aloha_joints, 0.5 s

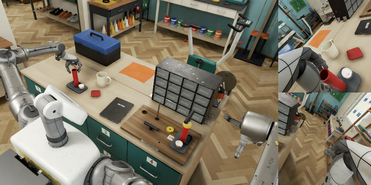R joints 51 125 -42 95 -71 65 -162, 461 -578 364, 0 0 -100, 93 -36 0, 104, tips 9 -10 133, 25 112 135, 7 113 135, -11 113 131. L joints 87 93 -95 85 125 -47 -30, 632 577 153, -1 0 -100, -88 47 1, 44, tips 14 -20 134, 26 -80 135, 6 -80 135, -11 -45 68. Torso joints 708. Base. Camera -200 -466 1026, 67 39 -64, 54 -84 6
[1.513, 1.628, -1.655, 1.484, 2.179, -0.816, -0.527, 0.43, 0.014, -0.020, 0.134, 0.026, -0.080, 0.135, 0.006, -0.080, 0.135, -0.011, -0.045, 0.068, 0.883, 2.181, -0.730, 1.653, -1.245, 1.143, -2.824, 1.00, 0.009, -0.010, 0.133, 0.025, 0.112, 0.135, 0.007, 0.113, 0.135, -0.011, 0.113, 0.131, 0.708, 0.000, 0.000, 0.000]

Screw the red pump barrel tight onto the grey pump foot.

[1.630, 1.692, -1.890, 1.823, 1.244, -0.738, 0.973, 0.42, 0.013, -0.020, 0.134, 0.026, -0.079, 0.135, 0.006, -0.080, 0.136, -0.011, -0.043, 0.071, 0.882, 2.178, -0.727, 1.651, -1.247, 1.144, -2.823, 1.00, 0.009, -0.010, 0.133, 0.025, 0.112, 0.135, 0.007, 0.113, 0.135, -0.011, 0.113, 0.131, 0.708, 0.000, 0.000, 0.001]
